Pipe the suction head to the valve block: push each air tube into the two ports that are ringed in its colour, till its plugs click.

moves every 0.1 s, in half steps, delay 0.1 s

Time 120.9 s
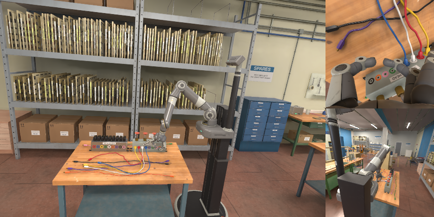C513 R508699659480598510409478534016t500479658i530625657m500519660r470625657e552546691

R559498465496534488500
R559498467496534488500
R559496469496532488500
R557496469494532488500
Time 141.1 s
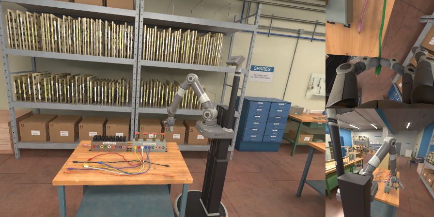C513 R539679742500595531468471590000t500488659i530595676m500509662r470595676e581527711

R498394494528498503500
R498394494528498503500
R498396496528500503500
R498396496530500505500
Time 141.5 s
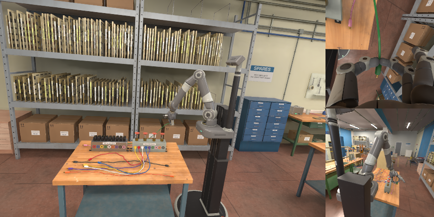C513 R539655741497586550468451581000t500488659i530595676m500509662r470595676e594515694

R498396494530500505500
R498394494528502505500
R496394494528502505500
R496396496530502505500
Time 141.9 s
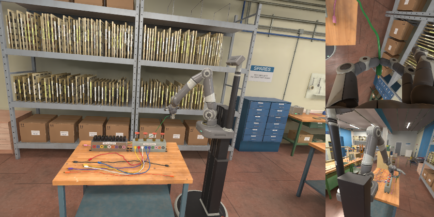C513 R538631740493573568471434569000t500488659i530595676m500509662r470595676e609510683

R496396496530502505500
R496394496528502507500
R496394496528502507500
R496396496528502507500
